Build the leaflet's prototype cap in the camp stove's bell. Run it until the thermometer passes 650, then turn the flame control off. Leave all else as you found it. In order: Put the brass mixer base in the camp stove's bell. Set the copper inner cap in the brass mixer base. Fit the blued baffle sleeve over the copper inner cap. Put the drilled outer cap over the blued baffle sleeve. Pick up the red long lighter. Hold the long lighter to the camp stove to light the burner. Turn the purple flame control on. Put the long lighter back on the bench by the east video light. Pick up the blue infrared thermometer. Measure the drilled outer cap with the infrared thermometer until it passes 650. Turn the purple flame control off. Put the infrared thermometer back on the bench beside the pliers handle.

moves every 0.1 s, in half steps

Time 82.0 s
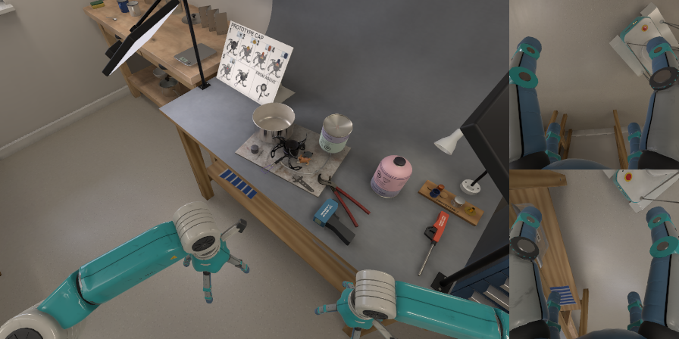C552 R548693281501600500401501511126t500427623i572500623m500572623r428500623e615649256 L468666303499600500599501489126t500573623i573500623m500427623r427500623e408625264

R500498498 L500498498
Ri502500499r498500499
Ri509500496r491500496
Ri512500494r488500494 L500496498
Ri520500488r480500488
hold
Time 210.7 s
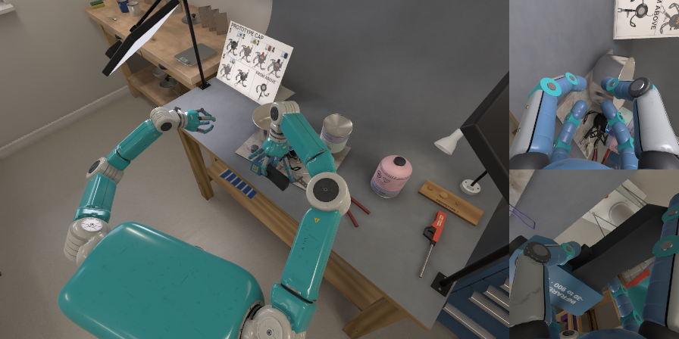C552 R503687391480595474443468424041t500472623i589500615m500527623r414500617e536641336 L443692460564555554484441579026t500519623i520500623m500480623r480500623e353692396

hold
hold
hold
hold
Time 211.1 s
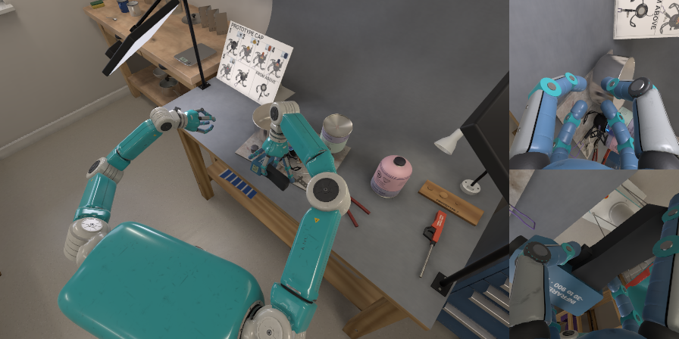C552 R503687391480595474443468424041t500472623i589500615m500527623r414500617e536641336 L443692460564555554484441579026t500519623i520500623m500480623r480500623e353692396

hold
hold
hold
hold
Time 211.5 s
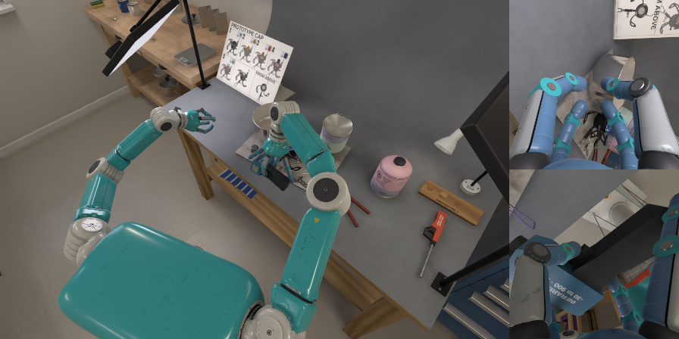C552 R503687391480595474443468424041t500472623i589500615m500527623r414500617e536641336 L443692460564555554484441579026t500519623i520500623m500480623r480500623e353692396

hold
hold
hold
hold
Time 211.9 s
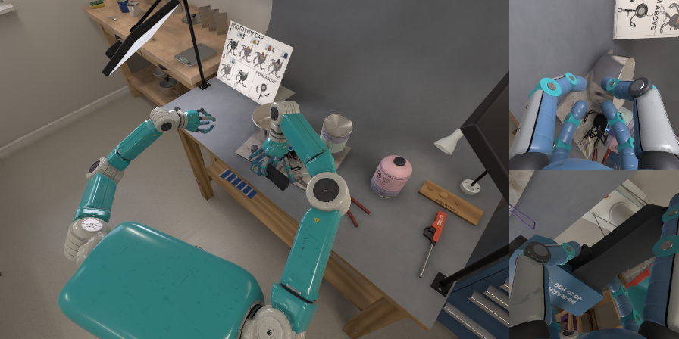C552 R503687391480595474443468424041t500472623i589500615m500527623r414500617e536641336 L443692460564555554484441579026t500519623i520500623m500480623r480500623e353692396

hold
hold
hold
hold
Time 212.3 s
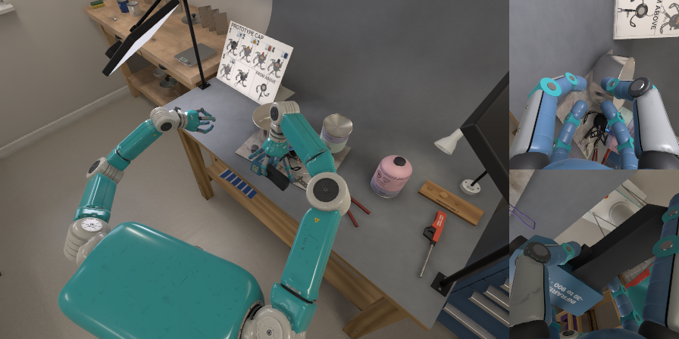C552 R503687391480595474443468424041t500472623i589500615m500527623r414500617e536641336 L443692460564555554484441579026t500519623i520500623m500480623r480500623e353692396

hold
hold
hold
hold
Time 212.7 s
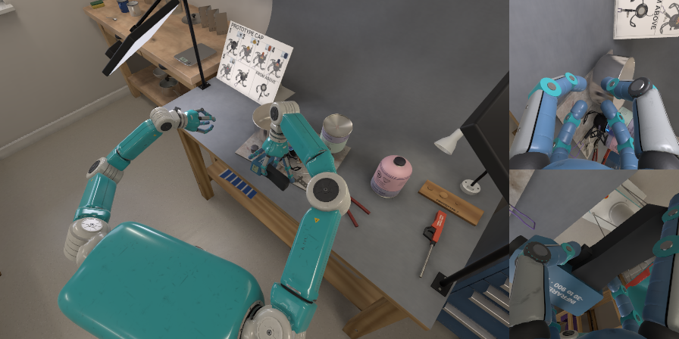C552 R503687391480595474443468424041t500472623i589500615m500527623r414500617e536641336 L443692460564555554484441579026t500519623i520500623m500480623r480500623e353692396

hold
Rt500517493m500477490r501500501
hold
hold
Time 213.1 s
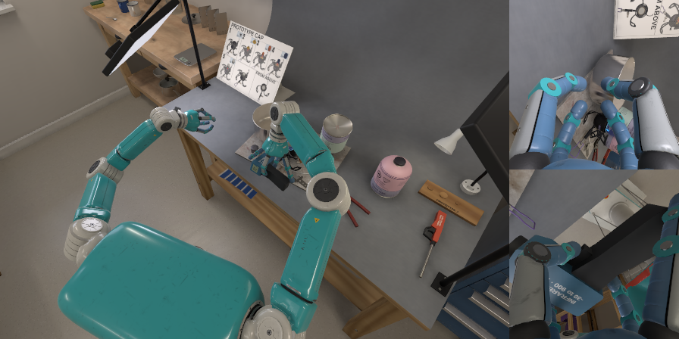C552 R503687391480595474443468424041t500472623i589500615m500527623r415500618e536641336 L443692460564555554484441579026t500519623i520500623m500480623r480500623e353692396

hold
hold
hold
hold
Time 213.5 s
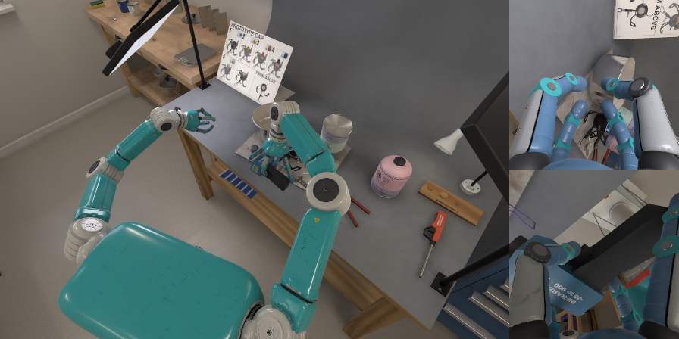C552 R503687391480595474443468424041t500472623i589500615m500527623r416500618e536641336 L443692460564555554484441579026t500519623i520500623m500480623r480500623e353692396

hold
hold
hold
hold
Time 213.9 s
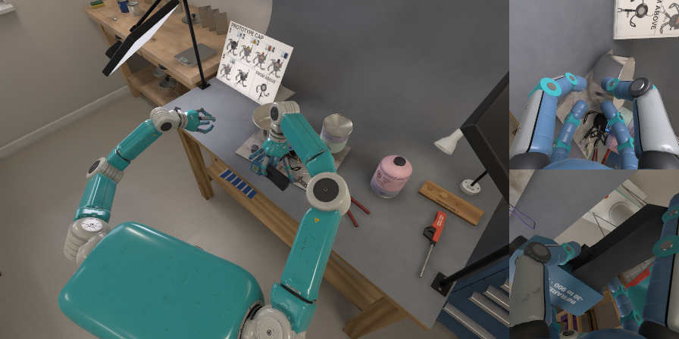C552 R503687391480595474443468424041t500472623i589500615m500527623r416500618e536641336 L443692460564555554484441579026t500519623i520500623m500480623r480500623e353692396

hold
hold
hold
hold
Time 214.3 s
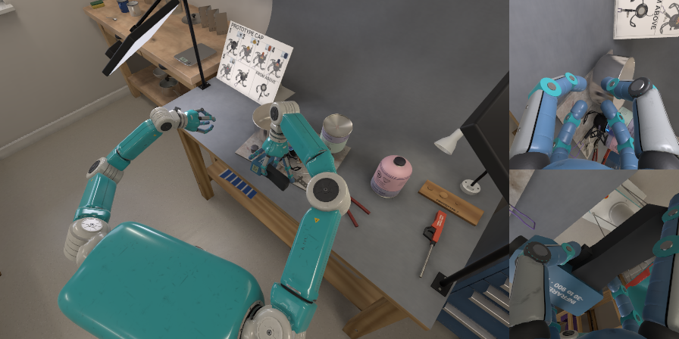C552 R503687391480595474443468424041t500472623i589500615m500527623r416500618e536641336 L443692460564555554484441579026t500519623i520500623m500480623r480500623e353692396

hold
hold
hold
hold
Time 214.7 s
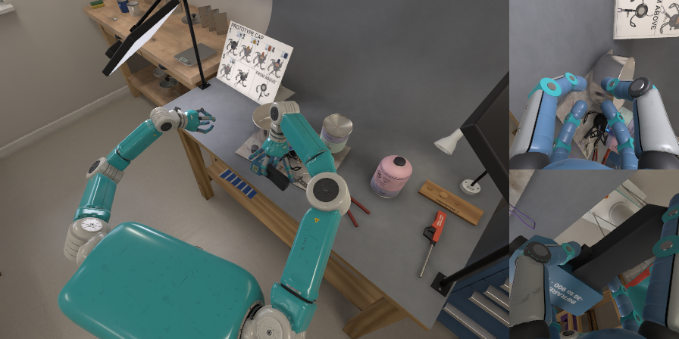C552 R503687391480595474443468424041t500472623i589500615m500527623r416500618e536641336 L443692460564555554484441579026t500519623i520500623m500480623r480500623e353692396

hold
hold
hold
hold
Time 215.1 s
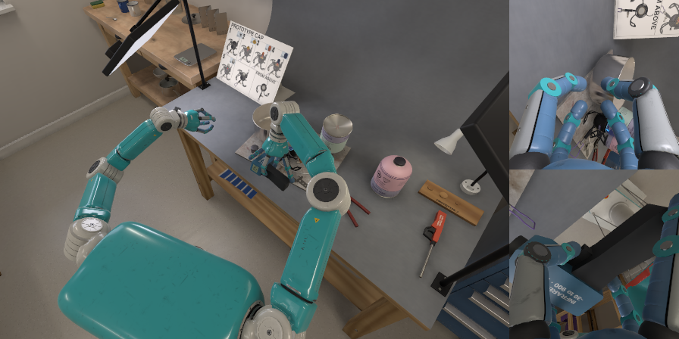C552 R503687391480595474443468424041t500472623i589500615m500527623r416500618e536641336 L443692460564555554484441579026t500519623i520500623m500480623r480500623e353692396

hold
hold
hold
hold
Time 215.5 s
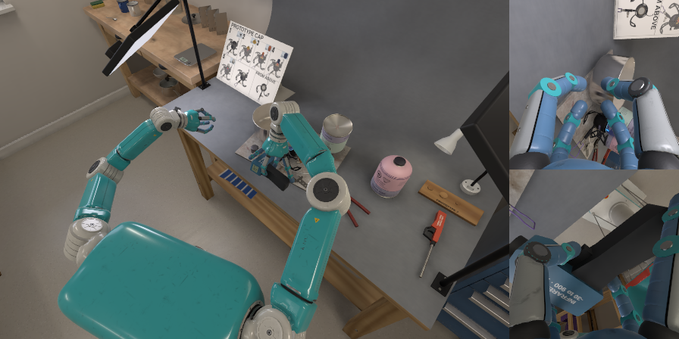C552 R503687391480595474443468424041t500472623i589500615m500527623r416500618e536641336 L443692460564555554484441579026t500519623i520500623m500480623r480500623e353692396

hold
hold
hold
hold
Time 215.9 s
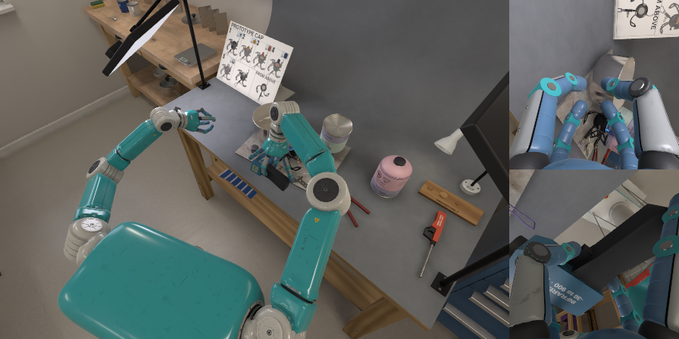C552 R503687391480595474443468424041t500472623i589500615m500527623r416500618e536641336 L443692460564555554484441579026t500519623i520500623m500480623r480500623e353692396

hold
hold
hold
hold
